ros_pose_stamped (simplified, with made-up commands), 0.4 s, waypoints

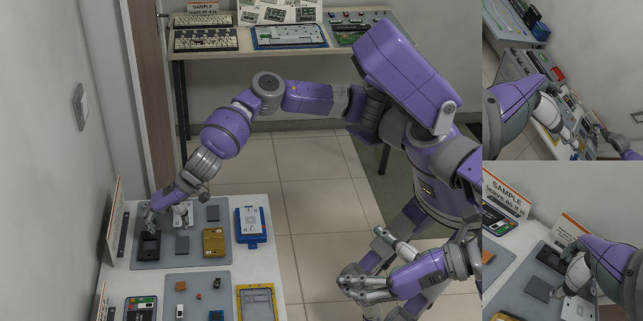R 707 -269 66, -1 0 -100, 88 -48 0, 68, tips 15 5 124, 23 88 126, 6 88 125, -10 40 66. L 547 232 342, 18 -93 -31, -91 -28 31, 96, tips 15 12 123, 21 -106 124, 4 -106 125, -13 -107 122. Base. Camera 1032 613 1029, -41 -66 -63, -85 53 -1
right_pose: {position: {x: 0.7071, y: -0.2693, z: 0.0658}, orientation: {x: -0.860, y: -0.510, z: 0.003, w: 0.001}}
right_gripper: {position: 0.0677}
right_thumb: {thumb_x: 0.0152, thumb_y: 0.0052, thumb_z: 0.1244}
right_index: {index_x: 0.0235, index_y: 0.0879, index_z: 0.1255}
right_middle: {middle_x: 0.0060, middle_y: 0.0879, middle_z: 0.1255}
right_ring: {ring_x: -0.0099, ring_y: 0.0403, ring_z: 0.0660}
left_pose: {position: {x: 0.5466, y: 0.2325, z: 0.3419}, orientation: {x: 0.701, y: -0.405, z: 0.386, w: 0.442}}
left_gripper: {position: 0.0960}
left_thumb: {thumb_x: 0.0150, thumb_y: 0.0120, thumb_z: 0.1231}
left_index: {index_x: 0.0211, index_y: -0.1056, index_z: 0.1242}
left_middle: {middle_x: 0.0039, middle_y: -0.1062, middle_z: 0.1253}
left_ring: {ring_x: -0.0126, ring_y: -0.1069, ring_z: 0.1215}
base: {forward: 0.0000, left: 0.0000, turn_left: 0.000}

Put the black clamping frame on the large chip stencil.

right_pose: {position: {x: 0.7596, y: -0.2836, z: 0.0506}, orientation: {x: -0.860, y: -0.511, z: 0.002, w: 0.000}}
right_gripper: {position: 0.0680}
right_thumb: {thumb_x: 0.0152, thumb_y: 0.0053, thumb_z: 0.1244}
right_index: {index_x: 0.0235, index_y: 0.0881, index_z: 0.1255}
right_middle: {middle_x: 0.0060, middle_y: 0.0881, middle_z: 0.1255}
right_ring: {ring_x: -0.0099, ring_y: 0.0403, ring_z: 0.0654}
left_pose: {position: {x: 0.5468, y: 0.2327, z: 0.3417}, orientation: {x: 0.701, y: -0.405, z: 0.386, w: 0.443}}
base: {forward: 0.0001, left: -0.0001, turn_left: 0.000}
